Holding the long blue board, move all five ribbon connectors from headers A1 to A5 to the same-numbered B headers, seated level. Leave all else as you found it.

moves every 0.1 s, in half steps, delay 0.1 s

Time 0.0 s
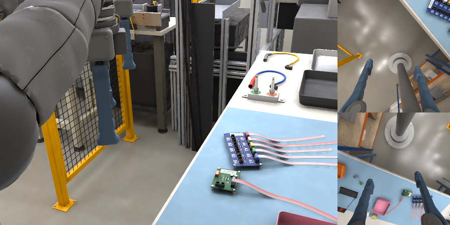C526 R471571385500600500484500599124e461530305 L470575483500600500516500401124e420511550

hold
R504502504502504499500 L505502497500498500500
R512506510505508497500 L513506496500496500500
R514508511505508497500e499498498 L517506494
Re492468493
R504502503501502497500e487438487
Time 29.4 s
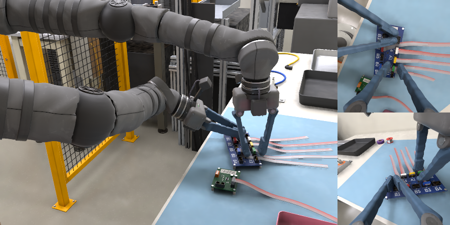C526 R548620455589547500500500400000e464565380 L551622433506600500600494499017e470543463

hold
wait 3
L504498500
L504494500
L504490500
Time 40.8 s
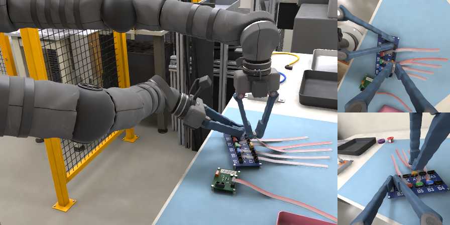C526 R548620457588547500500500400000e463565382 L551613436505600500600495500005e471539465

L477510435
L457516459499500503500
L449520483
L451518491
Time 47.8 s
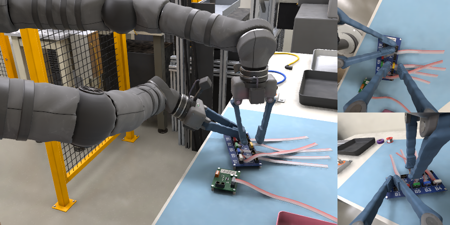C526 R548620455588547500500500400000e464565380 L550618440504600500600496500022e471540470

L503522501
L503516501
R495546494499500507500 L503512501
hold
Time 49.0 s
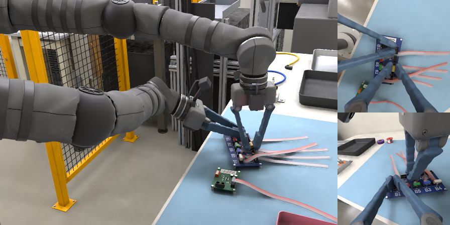C526 R548620455589546500500500400000e464566380 L550622440504600500600496500007e471543469

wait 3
L502498499
L502494499
L504490498
L504486498
L504484498
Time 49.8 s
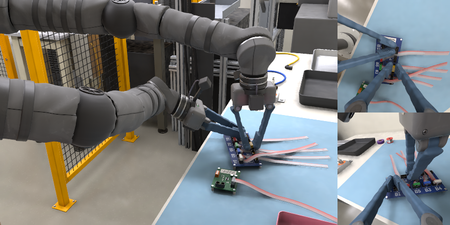C526 R547620455589547500500500400000e464566379 L550622440504600500600496499006e471543470

L502482499
L504476498
L504472498500500500500
hold
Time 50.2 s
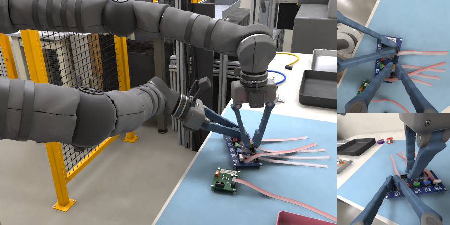C526 R547620455589547500500500400000e464566379 L550619440504600500600496500005e471541470

L501496502
L501502502
hold
hold
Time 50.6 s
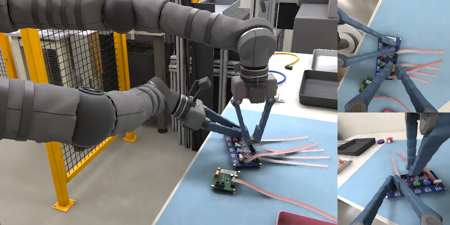C526 R547620455589546500500500400000e464566379 L550617440504600500600496500005e471540471

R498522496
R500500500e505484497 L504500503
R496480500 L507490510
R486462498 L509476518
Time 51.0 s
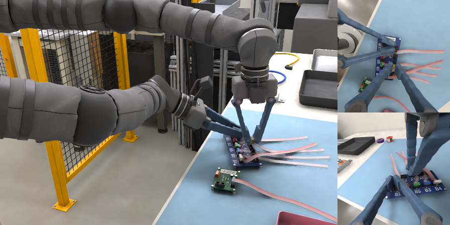C526 R548620455587549500500500400000e464565379 L551617440504600500600496500005e471540471

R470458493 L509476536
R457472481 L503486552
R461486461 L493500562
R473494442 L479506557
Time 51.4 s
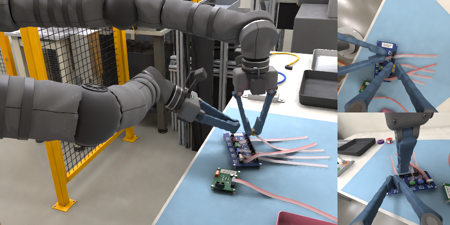C526 R542614453587550500500500400000e466562375 L552614446504600500600496500005e471538473

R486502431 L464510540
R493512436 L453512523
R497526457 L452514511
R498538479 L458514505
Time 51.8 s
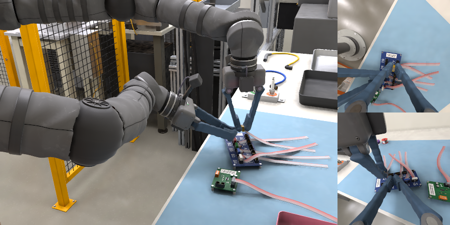C526 R539615442587549500500500400000e468564361 L545616453505600500600495500005e469535491

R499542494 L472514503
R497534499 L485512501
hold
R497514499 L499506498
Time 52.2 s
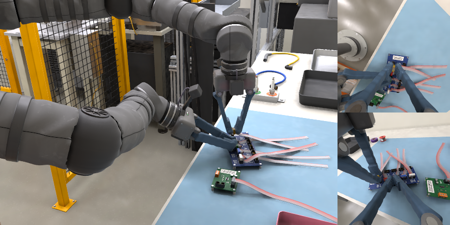C526 R539620441587549500500500400000e467567362 L541618453504600500600496500005e468536495

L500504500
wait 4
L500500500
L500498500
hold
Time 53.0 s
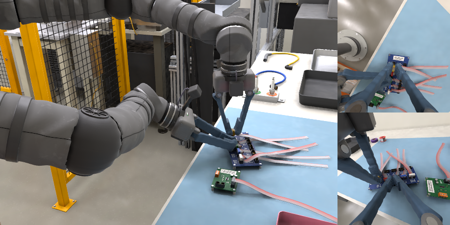C526 R539620441587549500500500400000e467567362 L541618453504600500600496500005e468536495

hold
hold
hold
L499508503512500507500
L498514505521500512500
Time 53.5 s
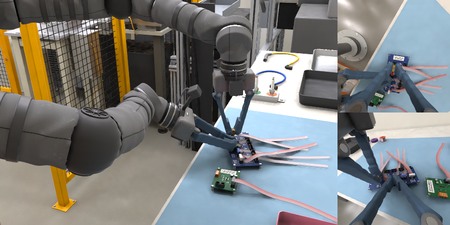C526 R539620441587548500500500400000e467567362 L541618454503600501600497500005e468536495

L499516503521500512500
L501514502514500506500
L501518502505500497500
L500526500503500492500
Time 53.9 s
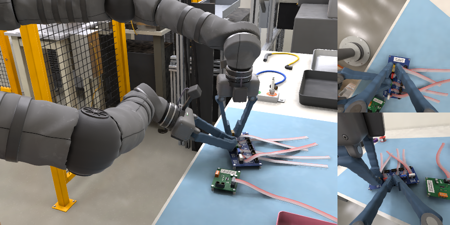C526 R539620441587548500500500400000e467567362 L541620454498599510600502500005e470536486

L498532501500500491500
L498532501499500494500
L498528501
Re502496499 L499522503
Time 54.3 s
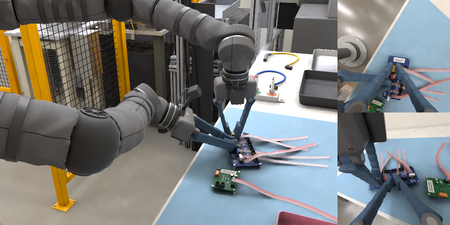C526 R539620441588548500500500400000e467567362 L541621454504599510600496500005e469536489

L501514502
L501506502
L501504502
hold
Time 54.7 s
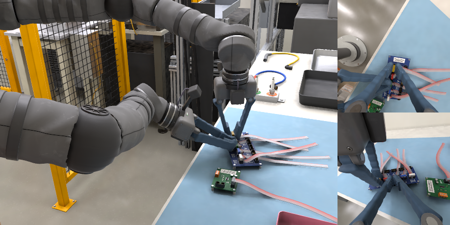C526 R539620441588548500500500400000e468566362 L541621454503599510600497500005e470536489

hold
L501504502502500499510
L501504502500500500509
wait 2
L502498499
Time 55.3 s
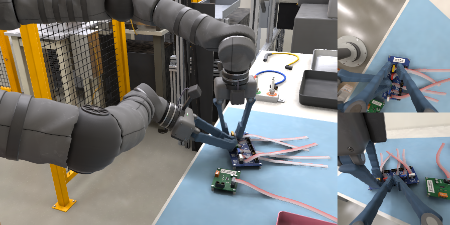C526 R539620441587548500500500400000e468566362 L541621454503599511600497500015e470536489

L502490499
L502482499e497496508
L501478497489500501500
L500480496479502503485
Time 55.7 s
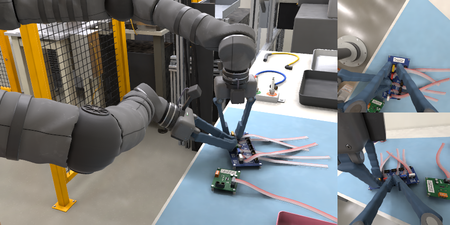C526 R539620441587548500500500400000e468566362 L541620454503599510600497500015e470536489

L498488496479500503500
L499498498
L499508498
L500514500
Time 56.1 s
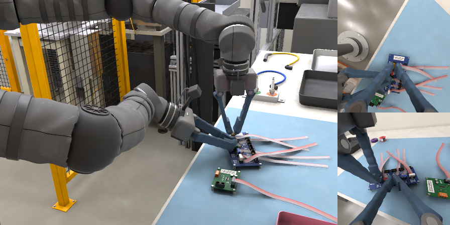C526 R539620441587548500500500400000e468566362 L541618453502600501600498500000e468536494

L501520502
L500524500
L500528500
L500528500
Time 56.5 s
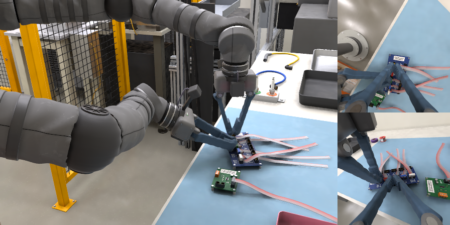C526 R539620441588548500500500400000e468566362 L541619453502600500600498501000e468537494

L500524500
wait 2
L500514500
L500504500
R500506500 L500498500
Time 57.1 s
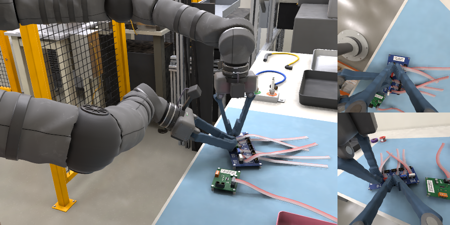C526 R539620441588548500500500400000e468566362 L541619453502600500600498501000e469538493

R500496500 L500488500500502500510
R495478498 L500470500499500498509
R487458495501500502540 L501452502499500494540
R472442489500500500540 L500438504499500494540
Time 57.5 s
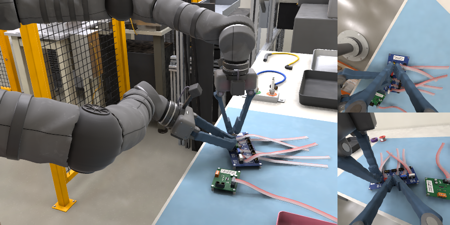C526 R539618441587550500500500400000e468565362 L541617453502600500600498500008e468536494

R461442484500500500540 L500432509500500496540
R453446481500500500540 L499434516500500500540
R451450477500500500540 L500436522501500502540
R454456480500500500540 L501444524499500503529
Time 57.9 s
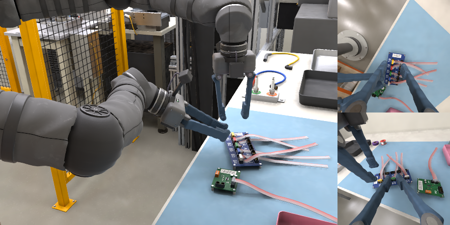C526 R532609438587550501500500400029e469563356 L541605455505600500600495500055e467530498

R459460480500500500530e503492479 L501450524
R469470486 L501462520500500500500
R478478491 L500474513
L498486505
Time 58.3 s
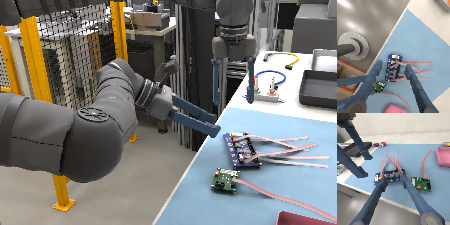C526 R525602435587550501501501400042e470562351 L541597459504600500600496500070e466525500

hold
R499500498
hold
hold
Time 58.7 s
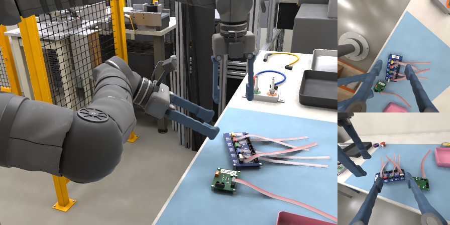C526 R524601435587550501501501400070e470562351 L541596460504600500600496500070e466523501

hold
hold
hold
hold
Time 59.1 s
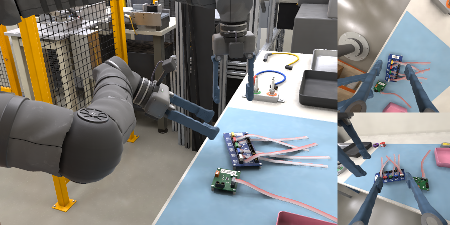C526 R524601435587550501500500400070e470562351 L541596460504600500600496500070e466523501

hold
hold
hold
hold
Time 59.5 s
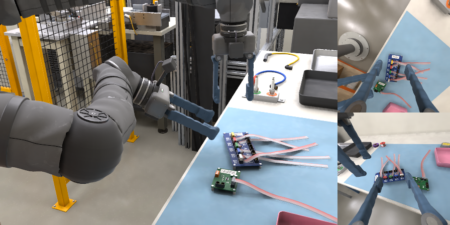C526 R524601435587550501500500400070e470562351 L541596460504600500600496500070e466523501

done
